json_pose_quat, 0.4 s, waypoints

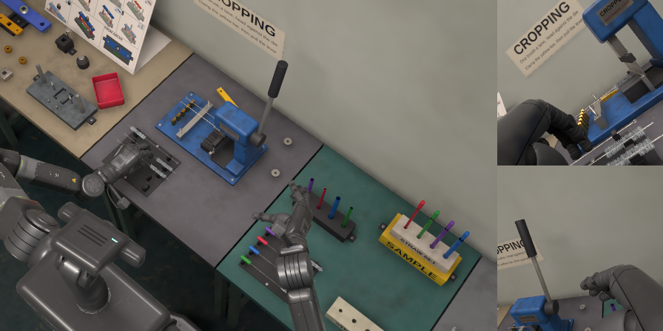R 443 -124 388, 17 82 -55, 98 -17 5, 96, tips 15 -12 123, 21 106 124, 4 106 125, -13 107 122, -28 104 102. L 435 332 51, 59 1 -81, -81 0 -59, 16, tips 15 -31 124, 23 -62 126, 6 -62 125, -10 -41 66, -21 -39 59. Base. Camera -132 -425 1799, 38 26 -89, 63 -78 5
{"right": {"position": [0.443, -0.124, 0.388], "rotation": [0.289, -0.664, -0.576, -0.379], "gripper": 0.096, "thumb": [0.015, -0.012, 0.123], "index": [0.021, 0.106, 0.124], "middle": [0.004, 0.106, 0.125], "ring": [-0.013, 0.107, 0.122], "little": [-0.028, 0.104, 0.102]}, "left": {"position": [0.435, 0.332, 0.051], "rotation": [0.221, -0.673, 0.672, -0.215], "gripper": 0.016, "thumb": [0.015, -0.031, 0.124], "index": [0.023, -0.062, 0.126], "middle": [0.006, -0.062, 0.125], "ring": [-0.010, -0.041, 0.066], "little": [-0.021, -0.039, 0.059]}, "base": [0.000, 0.000, 0.000]}

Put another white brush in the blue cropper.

{"left": {"position": [0.427, 0.333, 0.039], "rotation": [0.219, -0.673, 0.673, -0.214], "thumb": [0.015, -0.031, 0.125], "index": [0.024, -0.062, 0.125], "ring": [-0.010, -0.041, 0.065]}}
